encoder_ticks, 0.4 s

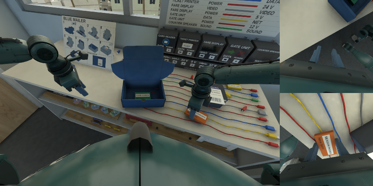R joints 98 50 -124 111 87 -73 8, 384 -265 784, -12 -14 -98, 79 -61 -1, 55. L joints 114 61 -122 116 95 -65 -9, 432 249 891, 13 -13 -98, -87 -49 -5, 36. Torso joints 333. Base. Head 0 50. Camera 106 0 1256, 64 0 -77, 0 -100 0
3167,2619,641,3312,3037,1214,2133,55,3346,2737,665,3367,3124,1305,1949,36,333,0,0,2048,2048,2616

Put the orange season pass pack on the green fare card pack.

3206,2639,664,3335,3069,1170,2130,47,3346,2737,665,3367,3124,1305,1949,36,333,0,0,2048,2048,2616
